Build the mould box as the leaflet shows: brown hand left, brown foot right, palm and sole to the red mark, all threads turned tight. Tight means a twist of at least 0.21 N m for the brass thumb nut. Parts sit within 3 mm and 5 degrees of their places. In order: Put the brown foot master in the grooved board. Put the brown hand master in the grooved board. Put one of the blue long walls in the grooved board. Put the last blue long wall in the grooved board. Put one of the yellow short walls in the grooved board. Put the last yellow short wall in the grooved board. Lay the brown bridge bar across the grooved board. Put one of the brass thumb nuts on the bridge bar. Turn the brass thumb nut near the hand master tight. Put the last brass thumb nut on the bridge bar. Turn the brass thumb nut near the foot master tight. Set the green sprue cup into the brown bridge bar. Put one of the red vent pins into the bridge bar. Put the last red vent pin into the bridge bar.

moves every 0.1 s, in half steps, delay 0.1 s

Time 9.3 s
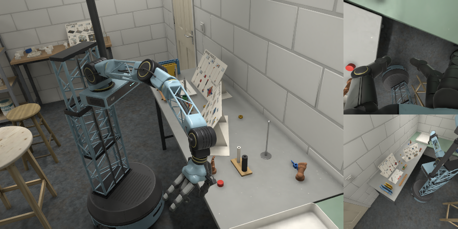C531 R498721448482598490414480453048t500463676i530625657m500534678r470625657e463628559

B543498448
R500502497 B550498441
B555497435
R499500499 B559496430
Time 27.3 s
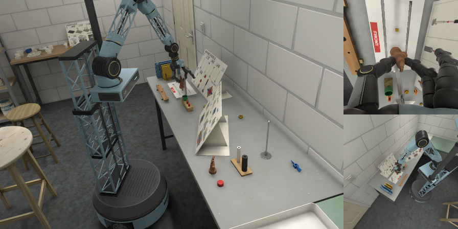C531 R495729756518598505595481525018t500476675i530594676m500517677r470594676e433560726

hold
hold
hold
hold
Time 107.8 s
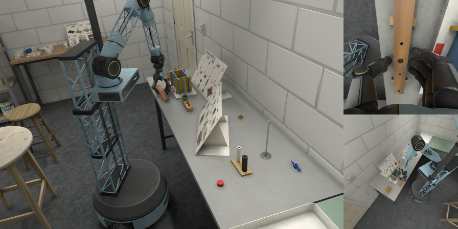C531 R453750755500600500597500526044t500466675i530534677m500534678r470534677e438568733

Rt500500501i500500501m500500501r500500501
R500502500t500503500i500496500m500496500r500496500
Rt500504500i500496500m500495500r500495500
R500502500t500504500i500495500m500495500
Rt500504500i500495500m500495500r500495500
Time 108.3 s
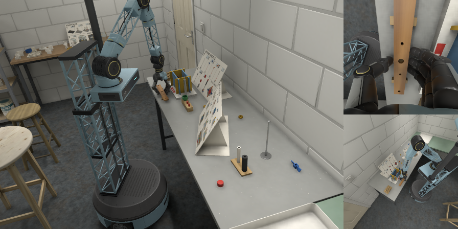C531 R453750755500600500597500526038t500469675i530531678m500530678r470530678e438568733

Rt500499500m500501500r500501500
Rt500504499i500499499m500498499r500498499
Rt500512496i500496498m500494498r500495498
Rt500519493i500492497m500490497r500490497
R500494500t500520493i500490497m500490497
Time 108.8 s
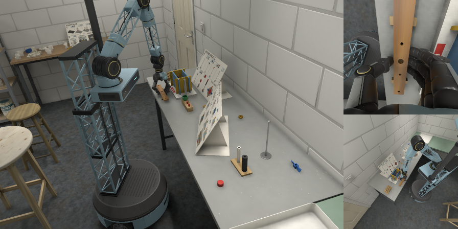C531 R453750755500600500597500526034t500471675i530528677m500528678r470528677e438569733

R501470499t500518494r500490498
R503442500m500489497
R510412502
R520392506
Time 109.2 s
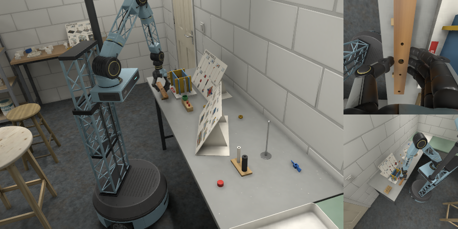C531 R454742755500600500597500526032t500472675i530528677m500528678r470528678e435563729

R534386509
R549390513
R566400516
R580410519
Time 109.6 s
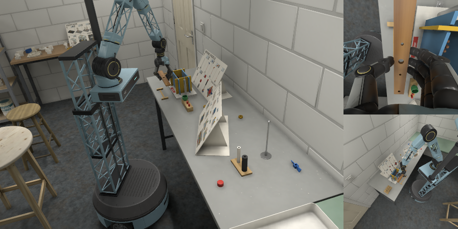C531 R462717758500600500597500526032t500472675i530528677m500528678r470528678e428549714

R593424524
R599440526
R596466526
R582490521
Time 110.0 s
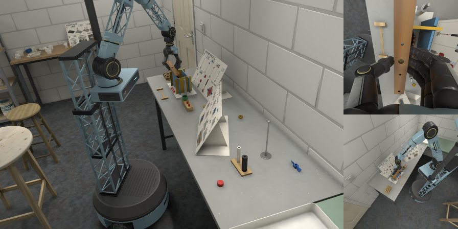C531 R482702763500600500597500526032t500472675i530528677m500528678r470528678e430546706

R555508513
R530518507501500499500
R511526503
R503528500
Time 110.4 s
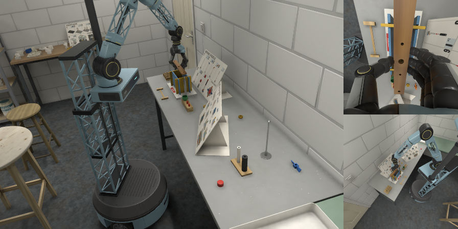C531 R493704766499600500597500526032t500472675i530528677m500528678r470528678e437550709

R500520500
hold
hold
hold
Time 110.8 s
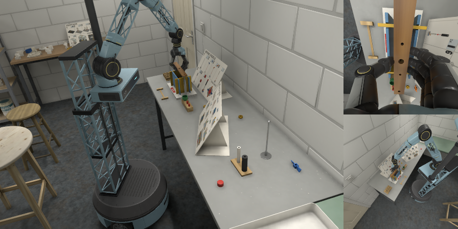C531 R493708766500600500597500526032t500472675i530528677m500528678r470528678e439552710

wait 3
R499502499
R497506500500500497500
R497508500499500496500
R497510500
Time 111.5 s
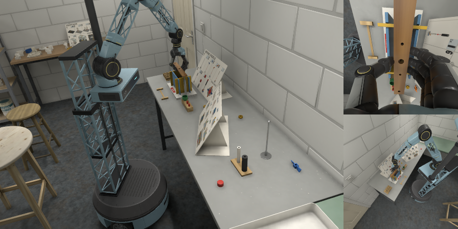C531 R493709766501600500596499526032t500472675i530528677m500528678r470528678e439553711

R500512500
R500512500
R500510500
R499510499
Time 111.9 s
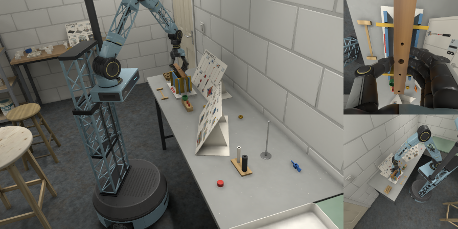C531 R493711766502600500596498526032t500472675i530528677m500528678r470528678e439554713

R499510499
R500510500
R500510500
R500510500i500490498r500489497
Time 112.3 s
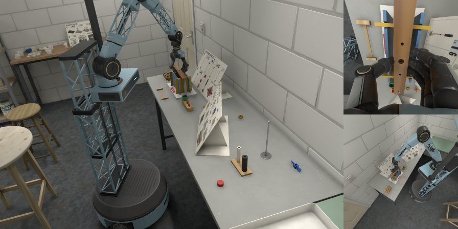C531 R493714766502600500596498526032t500472675i530528677m500528678r470528678e440555714

R500506497
R500504497
R500504500
R499502504
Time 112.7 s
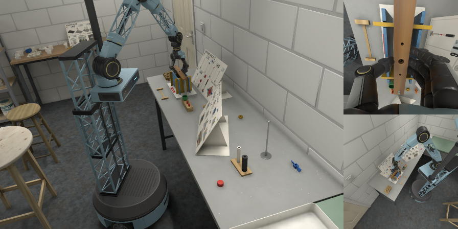C531 R493715766502600500596498526032t500472675i530528678m500528678r470528678e441556714

R497500503
R497500500
R499502499
R500504500
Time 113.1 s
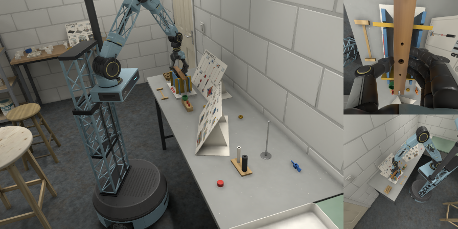C531 R492716766502600500597498526032t500472675i530528678m500528678r470528678e441556714

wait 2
Rt500516495m500490498
R500498500t500508498i500495499m500495499r500495499
Rt500499500i500500501m500500499r500500501
Ri500501500m500501500r500501500
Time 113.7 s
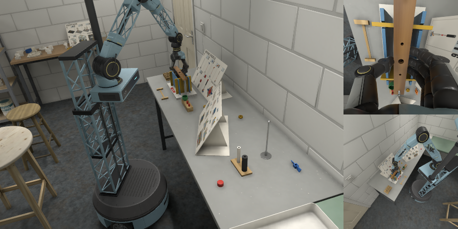C531 R493716766502600500596498526033t500472675i530528678m500528678r470528678e441556715

hold
Rt500499500i500501499m500501500r500501499
Rt500498500i500502500m500502500r500502500
Rt500497500i500503500m500503500r500503500
R499496499t500496500i500503500m500503500r500503500
R499482499i500503500m500503500r500503500
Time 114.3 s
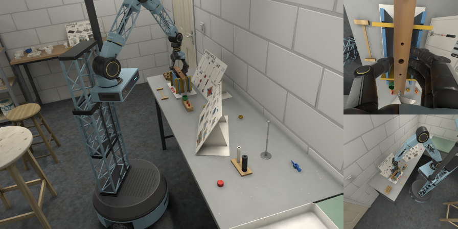C531 R493716766502600500596498526037t500470675i530530678m500530678r470530678e441556715

R500468500t500496500m500501500r500501500
R500456500t500498500i500501500
R500452500500500503500t500499501i500499500
R501458499t500499501i500499500
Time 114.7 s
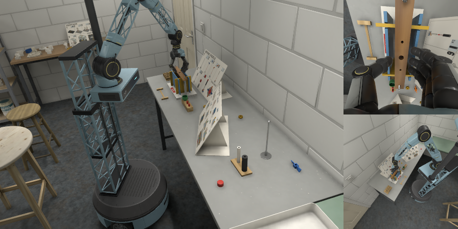C531 R492710766502600500596498526043t500466675i530533678m500533678r470533678e439553712

R501470499500500503500
R500484500
hold
hold
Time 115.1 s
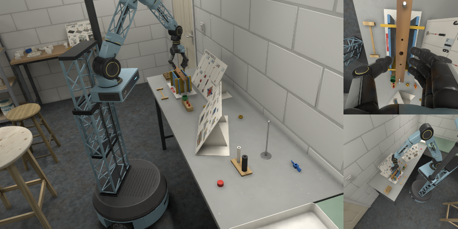C531 R492703766500600500596500526044t500465676i530532678m500533678r470533678e437550709

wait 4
Rt500497501i500505501m500503501r500505501
Rt500487504i500521503m500516504r500521503
Rt500462505i500553501m500534504r500552501
Rt500449501i500580482m500549500r500580482
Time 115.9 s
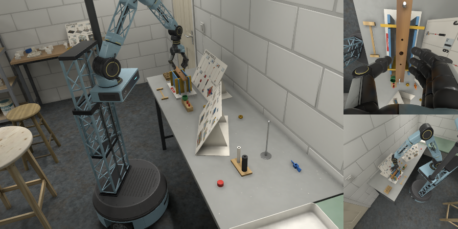C531 R492703766500600500596500526052t500462677i530539679m500537680r470539680e437550709

Rt500455496i500567477r500567477
Rt500475495m500525495
Rt500487496i500516488r500516488
Rt500493497
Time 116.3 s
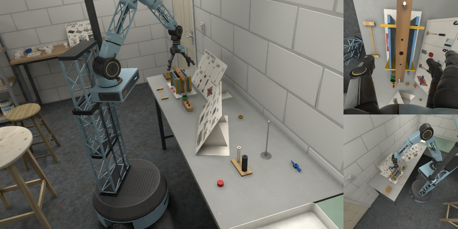C531 R492703766500600500596500526149t500413678i530618662m500585680r470619662e437550709

Rt500496498
R501496496500498500500t500502499m500497500
R504492493500496500500t500506500m500493500
R506490489500494500500t500509500m500490500
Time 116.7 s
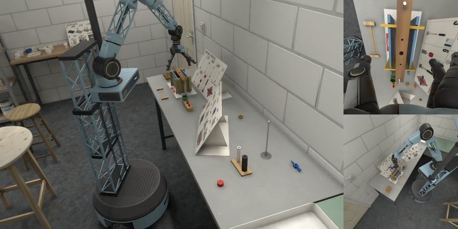C531 R493703766500600500596500527152t500408676i530624657m500589678r470625657e437550708

R507490485500492500500t500510500m500490500
R510492476500488500500t500510500m500490500
R516496468500482500500t500508500m500490500
R522498456500476500500t500507500m500489500
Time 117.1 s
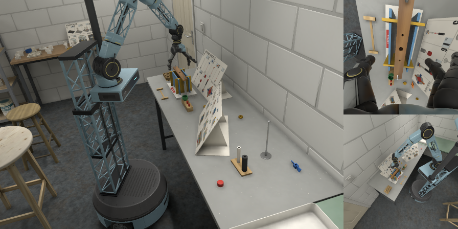C531 R494701762500600500594500533133t500420676i530624657m500576678r470625657e437549705

R526502444500470500500t500506500m500489500
R530504437501466501500t500507499m500489500
R533506434501464501500t500507499m500489500
R533510431500464500500t500508499m500489500
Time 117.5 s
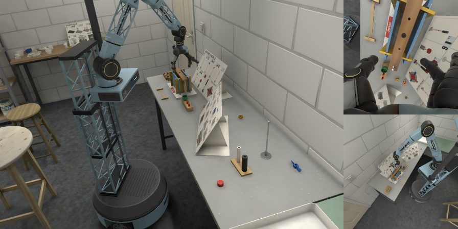C531 R500701751500600500585500553111t500428677i530624657m500563678r470625657e442548697

R532512430500464500500t500508500m500489500
R532514432500464500500t500509500m500488500
R535516432500464500500t500509500m500488500
R533518434500464500500t500510500m500488500
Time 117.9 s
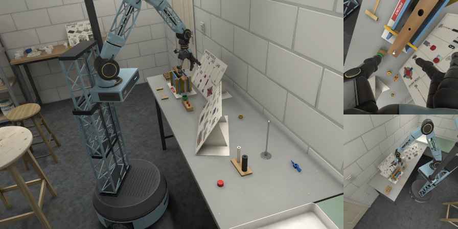C531 R507704736500600500566500575089t500437676i530624657m500549678r470625657e448548688

R532518432500464500500t500510500m500489500
R532520432499464499500t500509500m500495500
R533522434499464499500t500509500m500494500
R532524435500464500500t500510500
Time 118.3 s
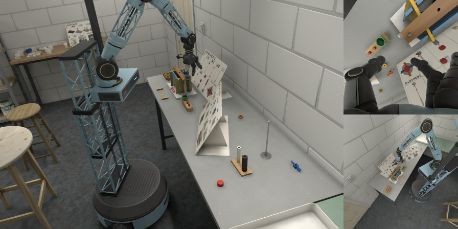C531 R514708721500600500543500591066t500447676i530624657m500537678r470625657e455550678

R530526434500466500500t500511500
R532528435501466499500t500512500
R530530437501466499500t500502500m500496499
R529534438500466500500t500507498i500496504m500487496r500497503
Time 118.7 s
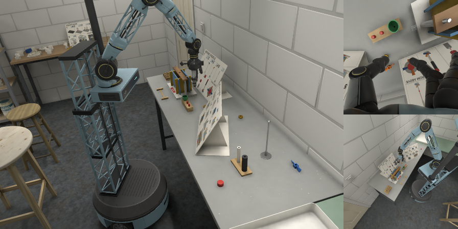C531 R521714707500600500516500599051t500459676i530624657m500533678r470625657e462554668

R530536439500468500500t500502500i500501500m500501500r500499500
R529542444500470500500t500502500m500501501
R526546447499472499500t500503501i500501499m500507502r500502498
R523550452500474497500i500501499
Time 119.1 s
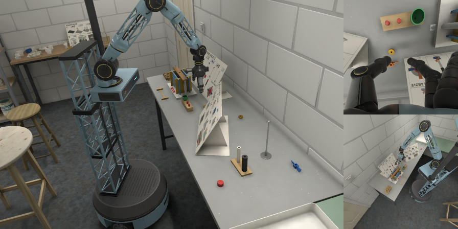C531 R528722694499600500491500600043t500463676i530624657m500529678r470623658e470560658

R516552462501480499500
R512550472500486500500t500501500
R509544486499492499500
R503536494
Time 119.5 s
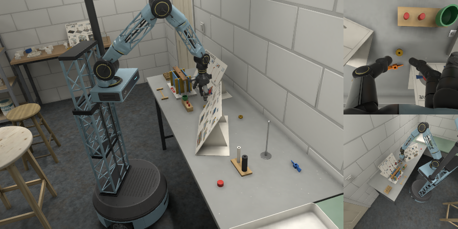C531 R532733685499600500475499597044t500465676i530623658m500532678r470625657e477568652

R500526497
R500514497
R500504500
R499500501500498500500
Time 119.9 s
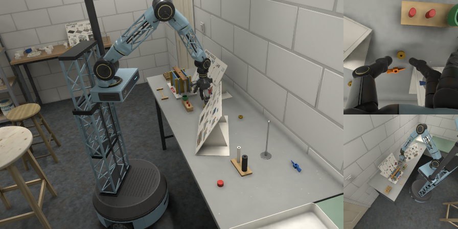C531 R532739684500600500474500597044t500465676i530623658m500532678r470625657e481572653

hold
hold
hold
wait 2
R504516501
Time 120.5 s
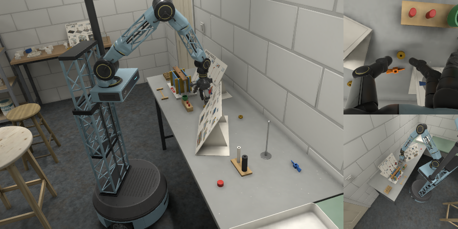C531 R532739685500600500473500596044t500465676i530623658m500532678r470625657e481572653

R507534504500502500500
R507544504
R507544501t500502500i500501499m500498500
R503536500t500502499m500497499
